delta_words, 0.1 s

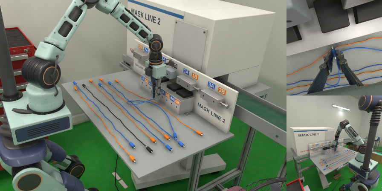R 95 642 1189, 8 100 5, 55 0 -84, 12. Base. Camera 696, 2 48 88, 100 -5 0

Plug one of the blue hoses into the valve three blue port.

R right 2 tipaway 0 close 12 B500500500
